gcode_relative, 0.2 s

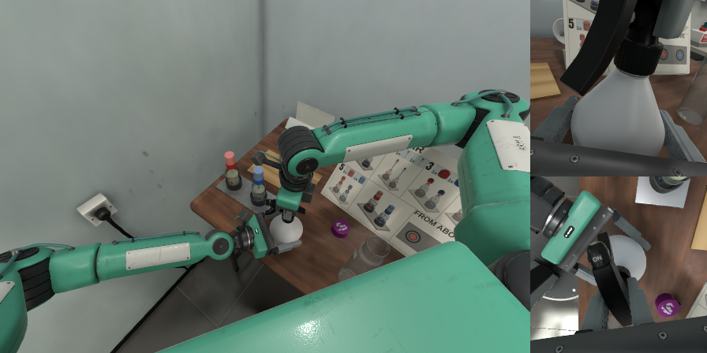R 395 -179 180, 0 1 -100, 78 -63 0, 22. L 397 -189 77, 2 -98 -21, -100 -2 0, 92. Base. Head -18 49. Camera 129 -26 669, 62 -20 -76, -31 -95 0

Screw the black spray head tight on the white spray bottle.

T1 G91 G1 X-0.1 Y0.0 Z0.0 A0.0 B-0.2 C-22.6 S0.5
T2 G91 G1 X0.0 Y0.0 Z0.0 A0.0 B0.0 C0.0 S88.0
